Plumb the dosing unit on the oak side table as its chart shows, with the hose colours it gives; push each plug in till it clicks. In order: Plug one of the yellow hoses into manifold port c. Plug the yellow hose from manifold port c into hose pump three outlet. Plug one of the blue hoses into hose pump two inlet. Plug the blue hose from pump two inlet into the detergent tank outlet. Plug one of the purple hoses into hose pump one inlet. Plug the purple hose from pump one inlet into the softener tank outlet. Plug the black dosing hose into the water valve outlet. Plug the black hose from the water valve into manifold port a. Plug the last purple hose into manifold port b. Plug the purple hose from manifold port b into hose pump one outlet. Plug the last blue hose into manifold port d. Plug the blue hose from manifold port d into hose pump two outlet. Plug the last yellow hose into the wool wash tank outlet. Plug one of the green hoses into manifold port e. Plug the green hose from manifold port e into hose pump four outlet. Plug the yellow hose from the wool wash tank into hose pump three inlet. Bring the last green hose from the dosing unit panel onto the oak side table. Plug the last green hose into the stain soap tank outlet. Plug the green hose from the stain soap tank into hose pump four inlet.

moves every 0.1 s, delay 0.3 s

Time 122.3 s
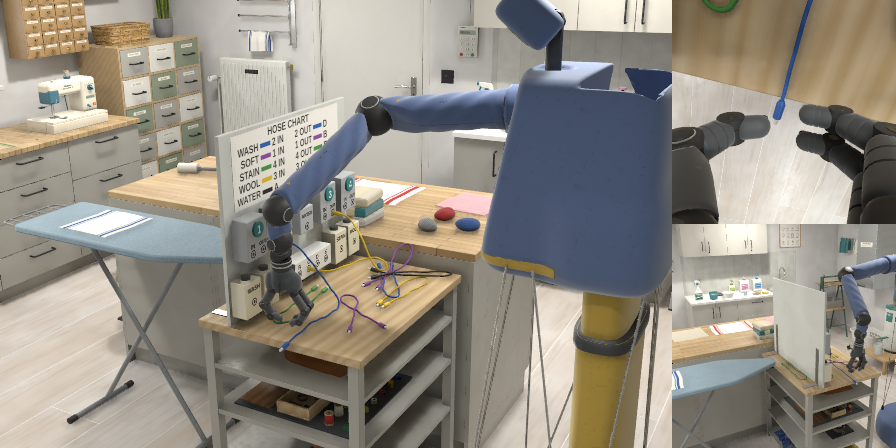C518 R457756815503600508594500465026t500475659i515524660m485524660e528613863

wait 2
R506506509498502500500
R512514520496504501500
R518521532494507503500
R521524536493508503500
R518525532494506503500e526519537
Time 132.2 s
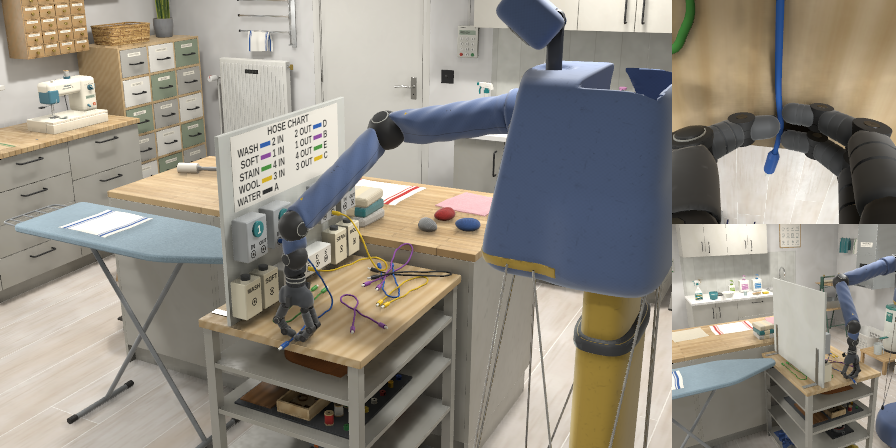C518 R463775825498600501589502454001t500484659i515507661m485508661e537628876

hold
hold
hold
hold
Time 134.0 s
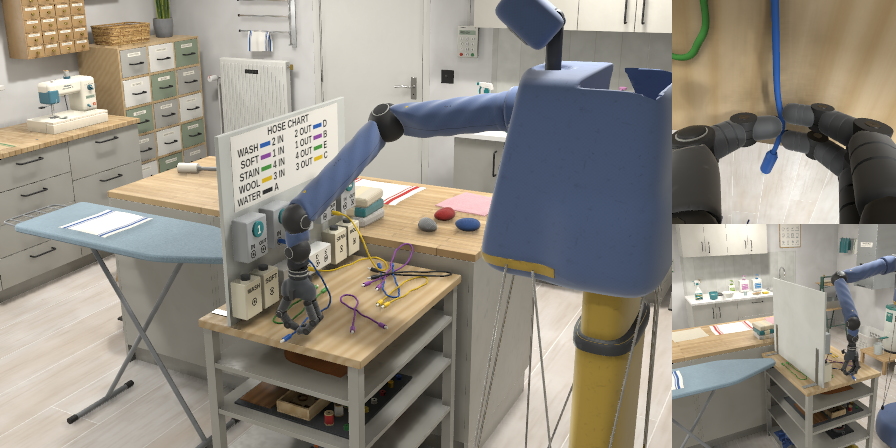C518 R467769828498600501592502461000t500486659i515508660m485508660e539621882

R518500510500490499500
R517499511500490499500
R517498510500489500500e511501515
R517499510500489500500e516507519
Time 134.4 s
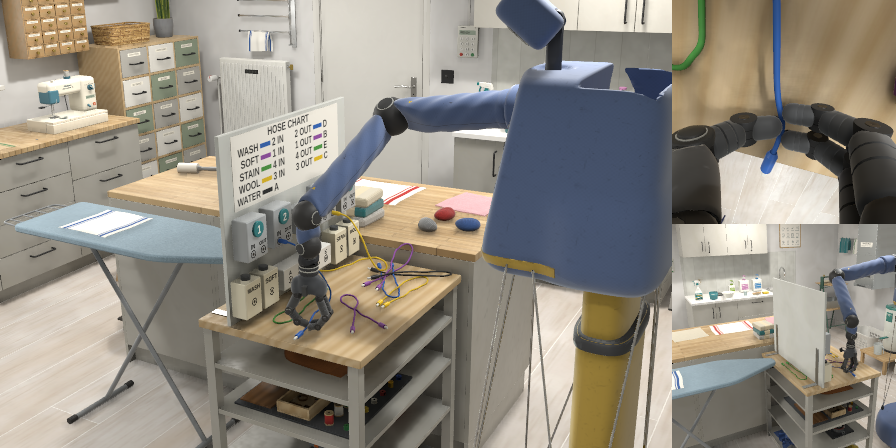C518 R474769833498600501597502475000t500486659i515508660m485508660e542618888

R517502510500491500500e514507516
R515505509500492500500e509504510
R509510504500495499500e504507503
R503513500500498499500
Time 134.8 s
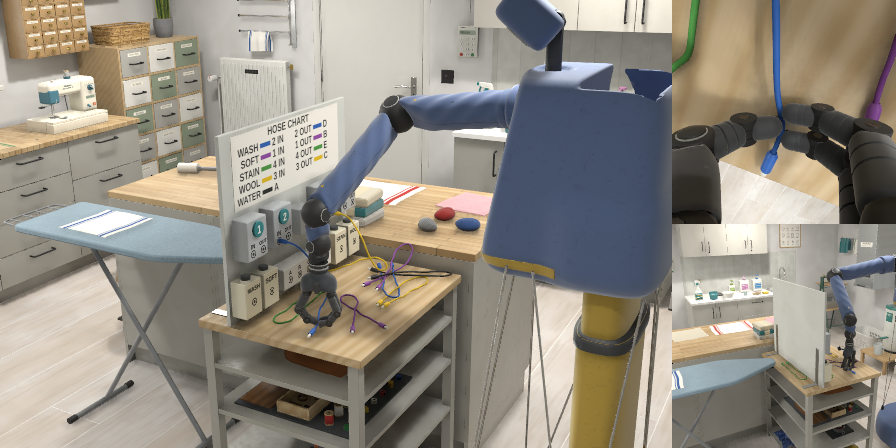C518 R482770838498600501600502491000t500486659i515508660m485508660e548619895

R501509499
hold
hold
hold
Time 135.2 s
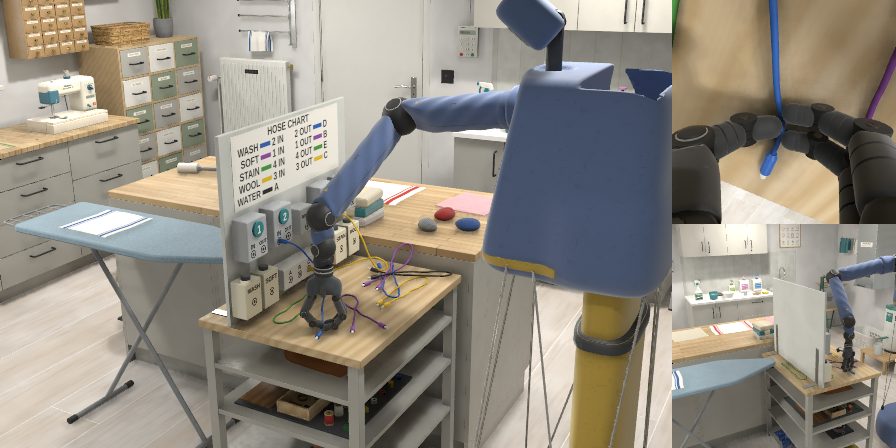C518 R484774839499600500600501496000t500486659i515508660m485508660e549622895

R500499499
hold
hold
hold
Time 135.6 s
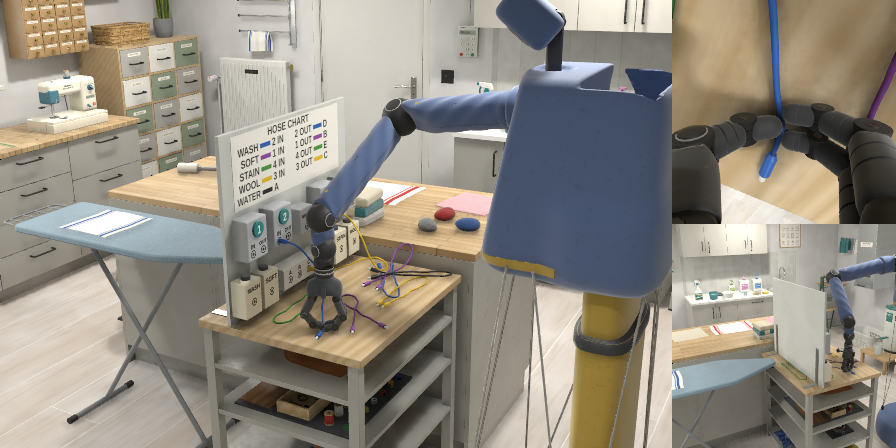C518 R484774839499600500600501495000t500486659i515508660m485508660e549621895

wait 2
R500499499t500503497i500498498m500498498
R500500499t500496499i500506500m500506500
Rt500489500i500515500m500514500
Rt500488500i500517500m500517500
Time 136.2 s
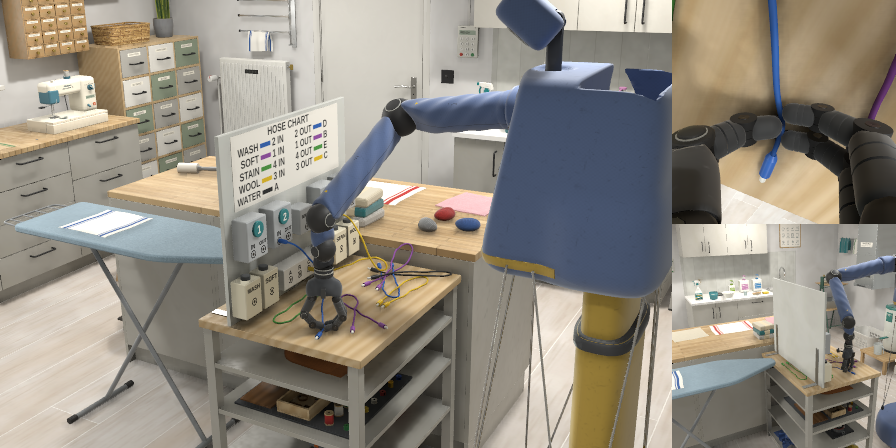C518 R484774839499600500600501495000t500486659i515508660m485508660e549622895

Rt500490501
Rt500495500
hold
hold
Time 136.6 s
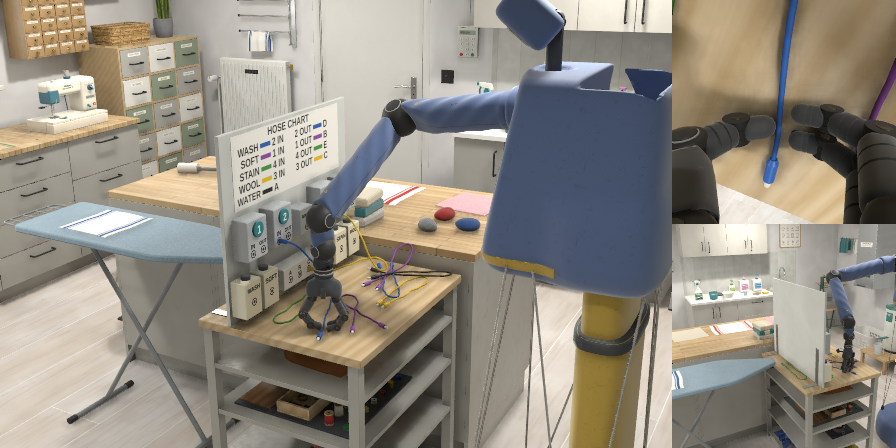C518 R484775839499600500600501495023t500476659i515522660m485521660e549622895

hold
R501498499
R501491499
R500484498
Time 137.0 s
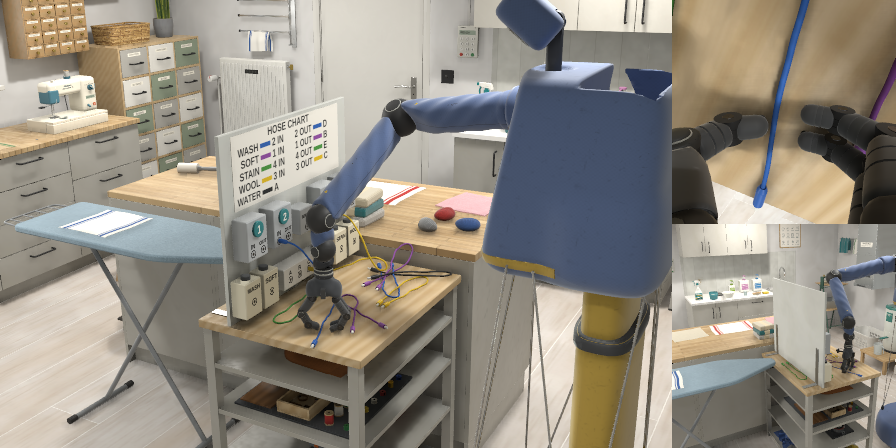C518 R484775839499600501600501495031t500473659i515526660m485526660e549622895

R498481492498502500500
R497481486495505500500
R495482481494507500500
R495484478493508499500
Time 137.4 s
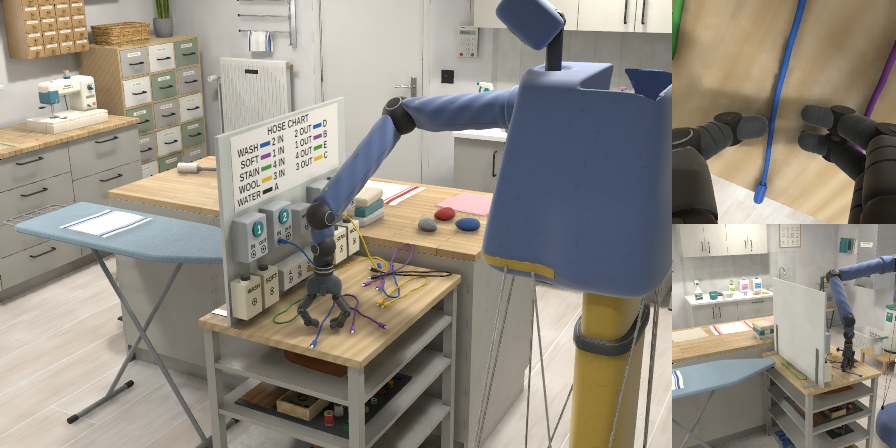C518 R484770839498600500600502495031t500473659i515526660m485526660e549619897

R495487477492508499500
R495490481493507500500
R498493489
R500497496499501500500
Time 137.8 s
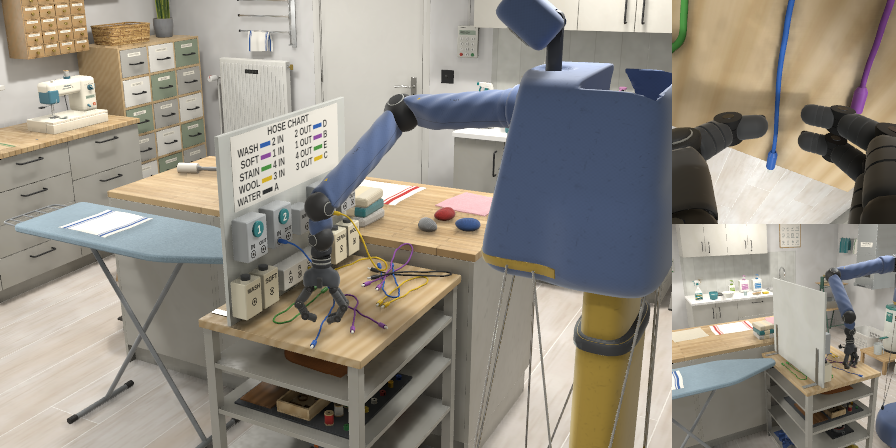C518 R482764831498600491599500484031t500473659i515526660m485526660e551619899

hold
hold
R497503490t500502500
R494508481t500504499i500498499m500499499e489509485
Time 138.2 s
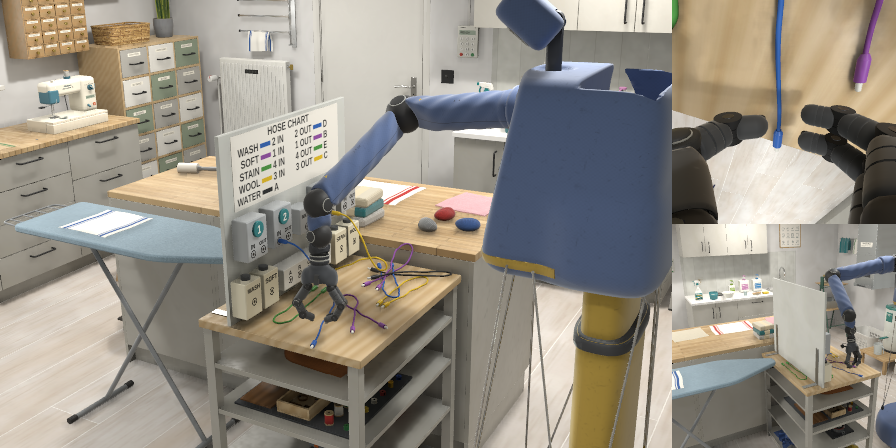C518 R481762827498599487598499480031t500473659i515526660m485526660e552620899

R491513473500499499500t500502500i500498500m500498500e483511477
R490515471t500502500m500499500
R494517476500499500500t500502499i500498499m500498499
R497516487t500504499i500497499m500497499
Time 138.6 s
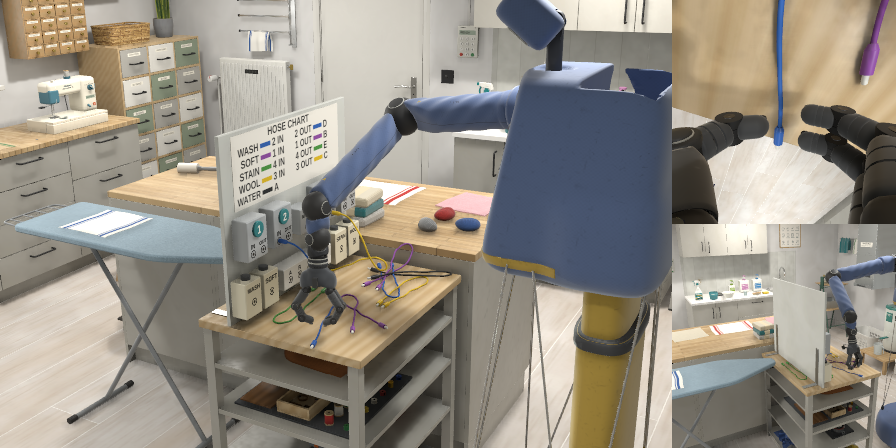C518 R479764822498599486598499480028t500475658i515525660m485525660e547623893

R499514495t500498500i500500501m500500501
R500512498t500498501i500501501m500500501
R501506499i500501501
R500501499500500500500
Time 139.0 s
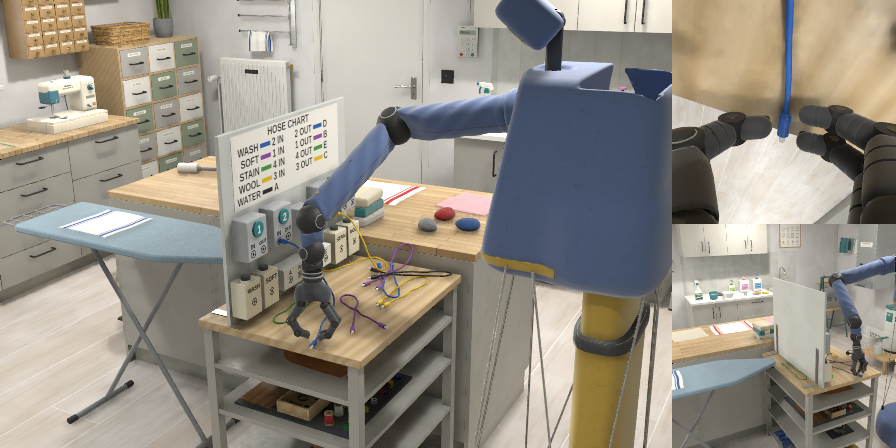C518 R476772814499599486598498481023t500478657i515522659m485523659e544629887

hold
hold
R500501498t500505500i500496500m500496500
R500502498m500495500
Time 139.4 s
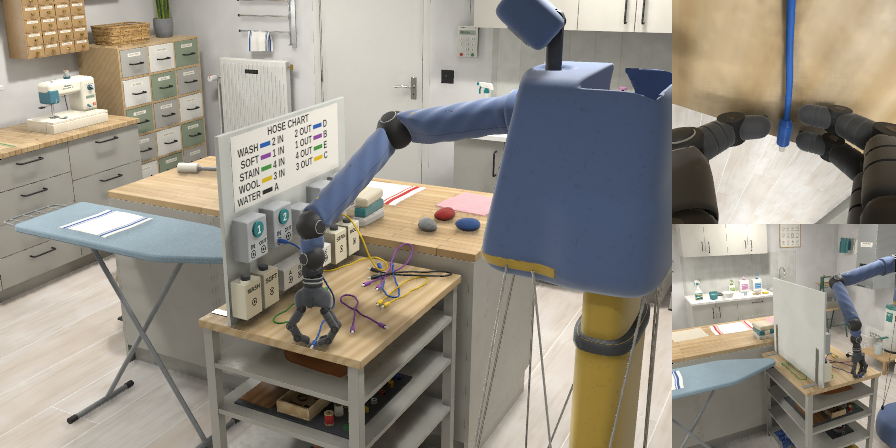C518 R476774814499599486598498481026t500475658i515523660m485524660e544630887

Rt500505500i500496501m500495500
Rt500503500i500496501m500495500
R500501499t500503500m500495500
Rt500503500i500497501m500495500
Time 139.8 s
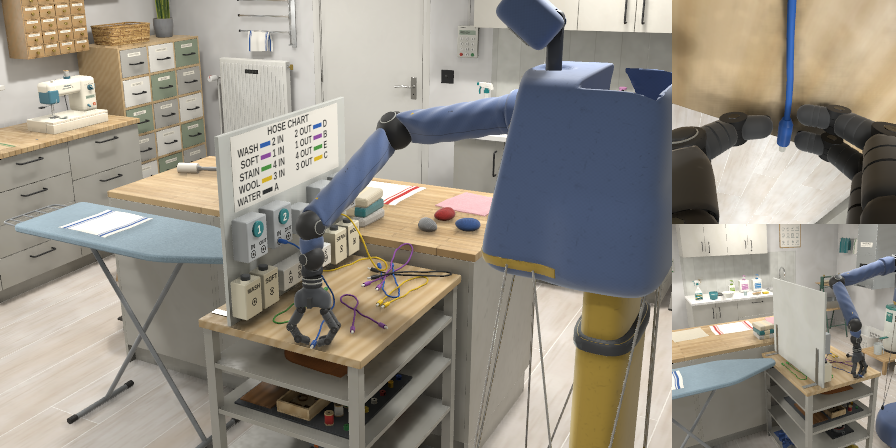C518 R476775814499599486598498481020t500479658i515521659m485521660e544630887

Rt500503500i500497501m500495500
Rt500500501i500497502m500499500
Rt500498500i500497502m500501500
Ri500497502
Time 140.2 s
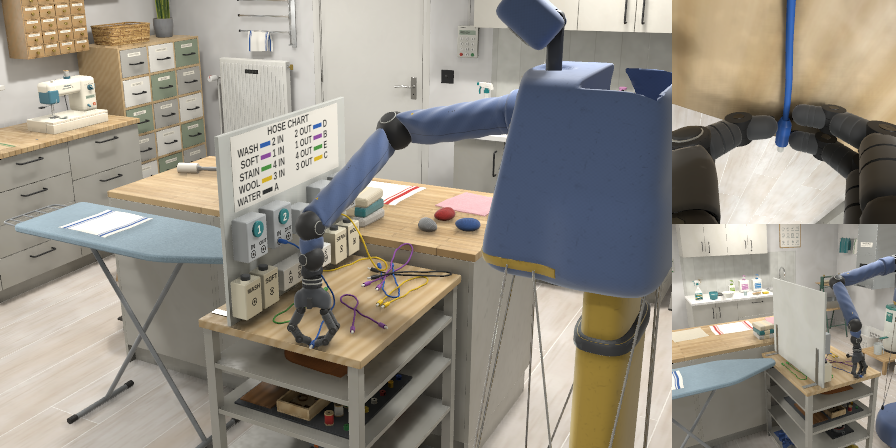C518 R476775814499599486598498481011t500483658i515517658m485515660e544630886

Ri500496501
Ri500496501
hold
Ri500497502
